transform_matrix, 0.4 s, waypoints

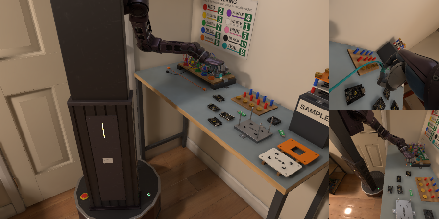R 82 -566 924, -29 -32 -90, -40 -81 42, 3, tips 15 27 90, 15 48 92, 6 38 53, -9 36 47, -18 35 42. Base. Camera -1058 -228 1446, 85 -4 -53, -4 -100 1
matrix: 0.866 -0.404 -0.294 0.082 -0.488 -0.812 -0.321 -0.566 -0.109 0.421 -0.900 0.924; gripper: 0.003; thumb: 0.015 0.027 0.090; index: 0.015 0.048 0.092; middle: 0.006 0.038 0.053; ring: -0.009 0.036 0.047; little: -0.018 0.035 0.042
base: 0.000 0.000 0.000

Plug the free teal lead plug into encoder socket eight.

matrix: 0.979 -0.205 -0.020 0.110 -0.178 -0.792 -0.584 -0.609 0.104 0.575 -0.812 0.939; gripper: 0.000; thumb: 0.017 0.045 0.080; index: 0.019 0.032 0.080; middle: 0.006 0.037 0.054; ring: -0.009 0.035 0.047; little: -0.018 0.034 0.043
